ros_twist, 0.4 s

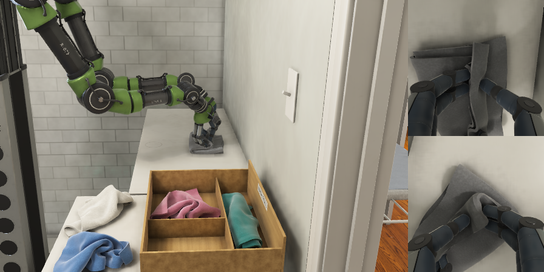R 617 85 41, 11 8 -99, -76 -64 -14, 19, tips 0 -18 143, 12 18 145, -12 18 145. L 637 211 39, 13 -3 -99, 96 -25 14, 13, tips 0 14 143, 12 -16 145, -12 -17 145. Base. Camera 494 -1484 602, 7 94 -32, 100 -7 1

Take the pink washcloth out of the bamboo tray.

right_twist: {linear: {x: 0.004, y: 0.000, z: 0.000}, angular: {x: 0.00, y: 0.00, z: 0.00}}
right_gripper: {position: 0.023}
right_thumb: {thumb_x: 0.000, thumb_y: -0.010, thumb_z: 0.008}
right_index: {index_x: 0.000, index_y: 0.005, index_z: 0.003}
right_middle: {middle_x: 0.000, middle_y: 0.004, middle_z: 0.003}
left_twist: {linear: {x: 0.008, y: -0.001, z: 0.000}, angular: {x: -0.01, y: -0.03, z: 0.00}}
left_gripper: {position: 0.018}
left_thumb: {thumb_x: 0.000, thumb_y: 0.009, thumb_z: 0.006}
left_index: {index_x: 0.000, index_y: -0.005, index_z: 0.004}
left_middle: {middle_x: 0.000, middle_y: -0.005, middle_z: 0.003}
cmd_vel: {linear: {x: 0.000, y: 0.000}, angular: {z: 0.000}}
